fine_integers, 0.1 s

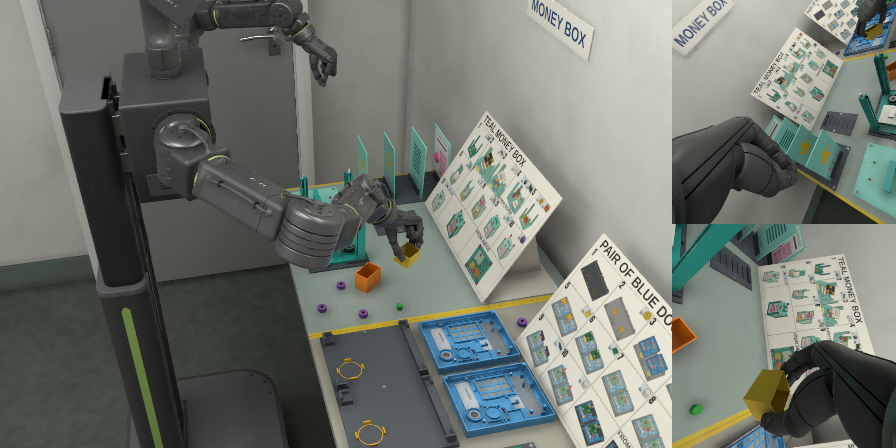R 510 -197 148, 24 -30 -92, 77 64 0, 37, tips 13 12 104, 20 62 105, 5 62 105, -8 36 47, -18 35 43. L 426 327 318, 1 0 -100, -88 48 0, 0, tips 11 -33 104, 16 -40 105, 5 -37 59, -8 -34 52, -18 -33 47. Base. Camera 130 -1380 1092, 15 80 -58, 98 -20 -2
50977,-19667,14762,11851,25140,-2398,3702,1268,1235,10442,1966,6202,10525,538,6190,10509,-830,3618,4687,-1841,3524,4257,42629,32722,31765,-15989,26956,-7,0,1064,-3254,10402,1623,-4029,10472,524,-3669,5868,-810,-3437,5220,-1772,-3303,4729,0,0,0

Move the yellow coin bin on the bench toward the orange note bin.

53306,-15501,9578,10692,24218,-2724,2226,1268,2934,10142,1912,5358,10361,458,5369,10245,-840,3589,4711,-1814,3526,4257,42625,32741,31781,-15983,26958,-23,0,1163,-3570,10354,1624,-4160,10474,523,-3670,5858,-814,-3443,5200,-1750,-3304,4726,0,1,2
